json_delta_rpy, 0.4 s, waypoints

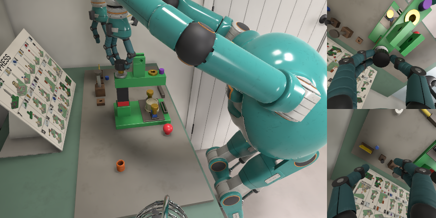R 660 -247 206, 0 0 -100, -70 71 0, 55, tips 0 -37 145, 12 35 147, -12 36 146. L 570 8 243, -1 -1 -100, -71 70 0, 34, tips 0 27 146, 12 -23 147, -12 -26 147. Base. Camera 508 729 599, -10 -79 -61, -100 8 5

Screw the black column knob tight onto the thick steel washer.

{"right": {"position": {"x": 0.0, "y": 0.0, "z": 0.2}, "thumb": {"thumb_x": 0.0, "thumb_y": -0.2, "thumb_z": 0.0}, "index": {"index_x": 0.0, "index_y": -0.5, "index_z": -0.1}, "middle": {"middle_x": 0.0, "middle_y": 0.1, "middle_z": -0.1}}, "left": {"position": {"x": 0.6, "y": -0.1, "z": 0.8}, "rotation": {"roll": 0.2, "pitch": -0.4, "yaw": -37.7}, "grip": 0.12, "thumb": {"thumb_x": 0.0, "thumb_y": -24.7, "thumb_z": -9.2}, "index": {"index_x": 0.0, "index_y": 16.6, "index_z": -6.2}, "middle": {"middle_x": 0.0, "middle_y": 17.6, "middle_z": -6.1}}, "base": {"forward": 0.1, "left": 0.0, "turn_left": 0.0}}
